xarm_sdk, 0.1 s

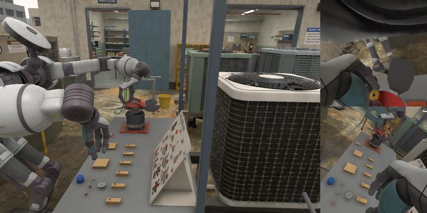R 601 -611 243, 0 0 -100, 30 95 0, 28, tips 21 34 153, 34 82 155, 9 82 154. L 668 142 217, 0 0 -100, 95 33 0, 21, tips 22 -36 153, 34 -78 155, 9 -76 155. Base. Camera 752 -1294 637, 10 94 -31, 99 -10 2
right.set_servo_cartesian([600.9, -610.5, 243.5, -180.0, -0.1, 162.6])
right.set_gripper_position(197)
right.move_thumb(21.1, 33.8, 153.1)
right.move_index(33.8, 81.7, 154.9)
right.move_middle(9.0, 82.0, 154.5)
left.set_servo_cartesian([668.3, 141.6, 216.5, -180.0, -0.2, 109.0])
left.set_gripper_position(147)
left.move_thumb(21.6, -35.7, 153.2)
left.move_index(34.0, -77.5, 154.6)
left.move_middle(8.8, -75.9, 155.3)
base.move(0.0, 0.0, 0.0)

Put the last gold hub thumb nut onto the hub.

right.set_servo_cartesian([600.7, -609.8, 244.2, -179.9, 0.0, 162.6])
right.set_gripper_position(198)
right.move_thumb(20.9, 34.2, 153.0)
right.move_index(34.5, 81.3, 154.2)
left.set_servo_cartesian([667.7, 144.4, 216.9, -180.4, 0.1, 136.0])
left.set_gripper_position(172)
left.move_thumb(21.6, -33.8, 152.6)
left.move_index(34.0, -80.6, 154.1)
left.move_middle(8.8, -78.9, 154.8)
base.move(0.0, -0.1, 0.0)
